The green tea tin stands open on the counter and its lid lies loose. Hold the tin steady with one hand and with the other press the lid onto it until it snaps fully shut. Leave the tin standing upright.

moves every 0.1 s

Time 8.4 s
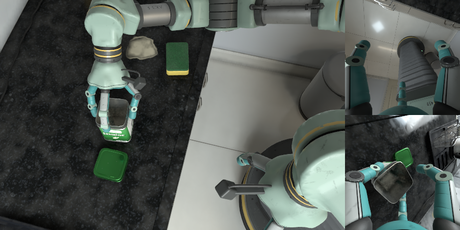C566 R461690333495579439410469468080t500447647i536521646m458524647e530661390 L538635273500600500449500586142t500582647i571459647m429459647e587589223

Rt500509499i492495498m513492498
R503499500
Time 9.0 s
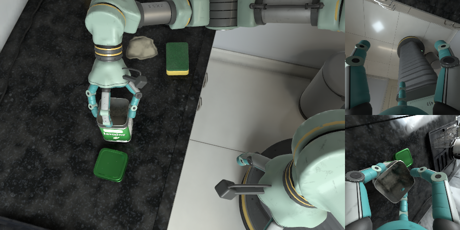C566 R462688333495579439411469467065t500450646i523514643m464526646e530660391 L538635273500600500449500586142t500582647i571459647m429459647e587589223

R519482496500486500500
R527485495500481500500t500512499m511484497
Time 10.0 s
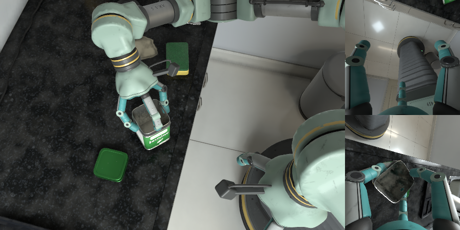C566 R489685328533579448448469420065t500450647i523513644m462525646e529655393 L538635273500600500449500586142t500582647i571459647m429459647e587589223

R524510494500482499500
R516512496500488500500
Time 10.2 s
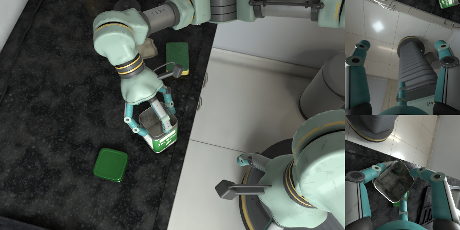C566 R492687327538579452456469415065t500450647i523513644m462525646e529655393 L538635273500600500449500586142t500582647i571459647m429459647e587589223

R510512498
hold
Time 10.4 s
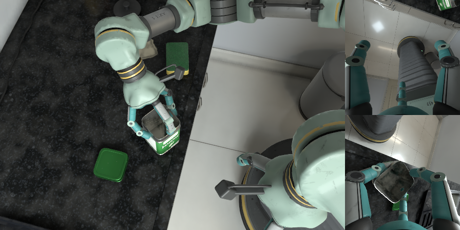C566 R494689327539579453459469414065t500450647i523513644m462525646e529656392 L538635273500600500449500586142t500582647i571459647m429459647e587589223

Rm510483497
hold
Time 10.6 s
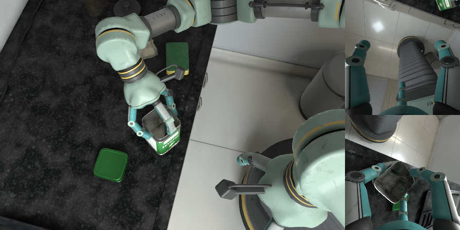C566 R494689327539579453459469414065t500450647i523513644m462525646e529656393 L538635273500600500449500586142t500582647i571459647m429459647e587589223

hold
R502501499t500509499m510491498
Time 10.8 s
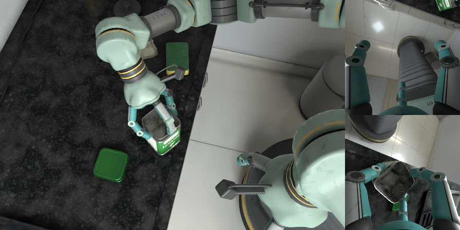C566 R494689327539579453459469414065t500450647i523513644m462525647e529656393 L538635273500600500449500586142t500582647i571459647m429459647e587589224

Rt500503500m503496500
R502500499t500499500i501500500m499500500
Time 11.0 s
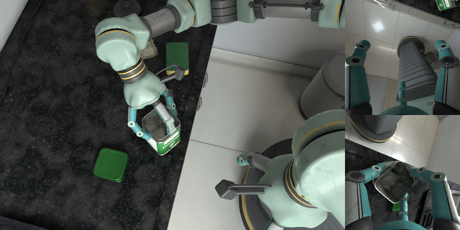C566 R494690327540579453459469414066t500450647i523513644m462527647e529656392 L538635273500600500449500586142t500582647i571459647m429459647e587589224

Rt500497500i502501500m498500500
Rt500496500i503502500m497500500
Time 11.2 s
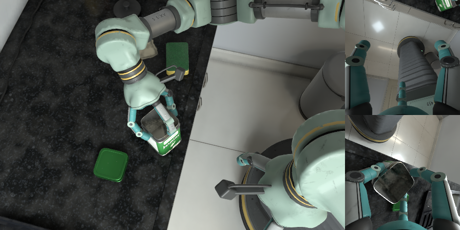C566 R494690327540579453459469414069t500448647i524514644m460527647e529656392 L538635273500600500449500586142t500582647i571459647m429459647e587589224

Rt500496500i504503500m497501500
Rt500489500i520511502m489504500
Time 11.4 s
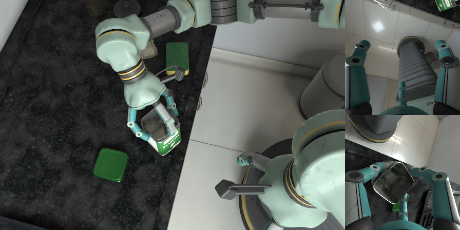C566 R494690327539579453459469414074t500445647i526516644m458528647e529656392 L538635273500600500449500586142t500582647i571459647m429459647e587589224

Rt500483500i530517503m482507500
Rt500485500i529517502m484507500
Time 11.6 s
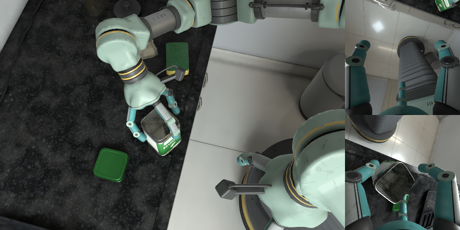C566 R494690327539579453459469414105t500433647i546527647m447532647e529656392 L538635273500600500449500586142t500582647i571459647m429459647e587589224

Ri519511500
Rt500499500
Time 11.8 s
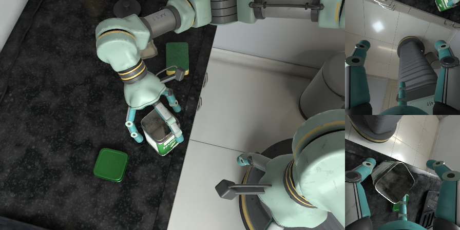C566 R494690327539579453459469414121t500429647i557533647m441535647e529656392 L538635273500600500449500586142t500582647i571459647m429459647e587589224

Rt500502500m498500500
hold
R502496500 L501499501501499501500t500496500i496502500m504502500
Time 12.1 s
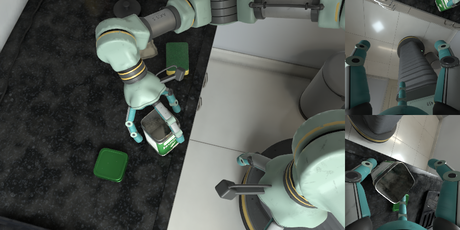C566 R494690327539579453459469414122t500431647i559534646m440535647e529656392 L538635273500600500449500586142t500582647i571459647m429459647e587589224

R502485500 L494501509504493504500t500488500i489506500m511506500
R502470500 L486505519509486507500t500488500i490506500m510506500
